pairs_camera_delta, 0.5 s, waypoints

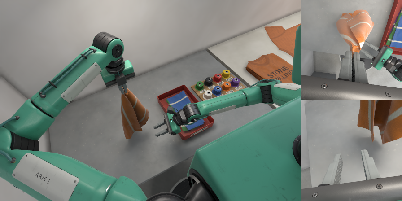R 32 160 866, -78 49 39, -20 -78 59, 35. L -110 -42 668, 9 58 81, 91 -38 18, 2. Base. Camera 957, -9 -59 -80

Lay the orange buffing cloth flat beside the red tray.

R: position x=-37 y=-30 z=+41 rotation rx=-0.2 ry=+0.8 rz=+4.2 | L: position x=+0 y=+0 z=+0 rotation rx=+0.0 ry=+0.0 rz=-0.1 grip=-2 | base forward=+0 left=+0 turn_left=+0.0
